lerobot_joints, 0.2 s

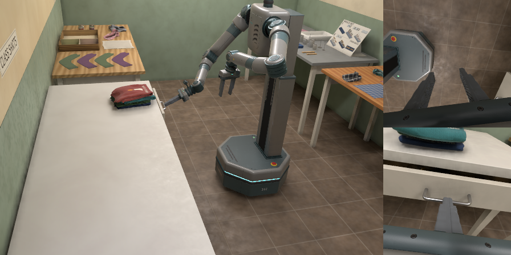R joints 36 15 -79 76 -27 -58 93, 710 -42 708, 88 1 -47, 2 -100 0, 0. L joints 65 67 -88 140 68 -74 0, 385 265 907, 5 -17 -98, 96 27 0, 61. Torso joints 775. Base. Camera 1102 2227 1805, -22 -85 -49, -97 23 4
{"right_j1.pos": 35.8, "right_j2.pos": 15.1, "right_j3.pos": -79.4, "right_j4.pos": 76.1, "right_j5.pos": -27.1, "right_j6.pos": -58.5, "right_j7.pos": 93.2, "right_grip.pos": 0, "left_j1.pos": 65.2, "left_j2.pos": 66.9, "left_j3.pos": -87.8, "left_j4.pos": 140.1, "left_j5.pos": 67.8, "left_j6.pos": -74.3, "left_j7.pos": -0.1, "left_grip.pos": 47, "t1.pos": 774.5, "forward.pos": 0.0, "left.pos": 0.0, "turn_left.pos": 0.0}

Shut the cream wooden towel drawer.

{"right_j1.pos": 36.5, "right_j2.pos": 14.4, "right_j3.pos": -79.1, "right_j4.pos": 73.9, "right_j5.pos": -27.2, "right_j6.pos": -57.3, "right_j7.pos": 93.5, "right_grip.pos": 0, "left_j1.pos": 65.2, "left_j2.pos": 66.8, "left_j3.pos": -87.8, "left_j4.pos": 140.1, "left_j5.pos": 67.8, "left_j6.pos": -74.3, "left_j7.pos": -0.2, "left_grip.pos": 47, "t1.pos": 774.5, "forward.pos": -0.2, "left.pos": 0.0, "turn_left.pos": 0.0}
